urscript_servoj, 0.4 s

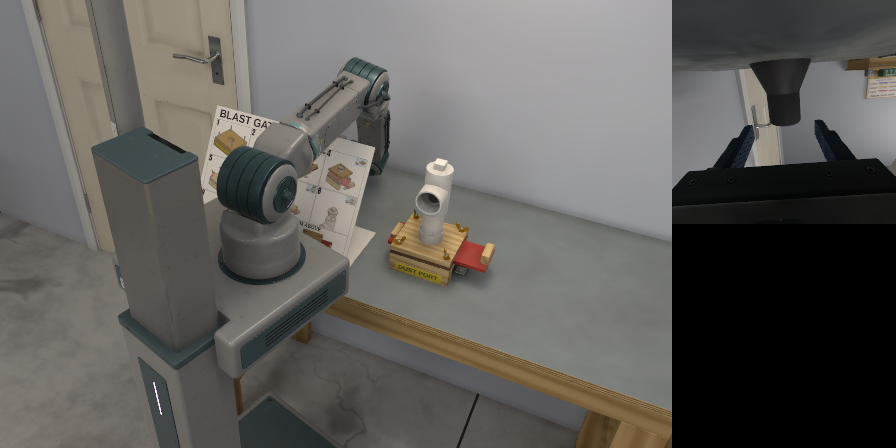R joints -10 78 10 76 82 79 27, 553 375 83, -25 97 -6, -97 -25 -1, 76. Torso joints 597. Base. Camera -551 -699 944, 61 52 -59, 66 -75 2
servoj([-0.1733, 1.3632, 0.1724, 1.3212, 1.4319, 1.3839, 0.4700])
rq_move(79)
set_torso([0.597])
set_base([0.000, 0.000, 0.0000])

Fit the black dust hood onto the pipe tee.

servoj([-0.2367, 1.4344, 0.1848, 1.2547, 1.4751, 1.3502, 0.4582])
set_torso([0.596])
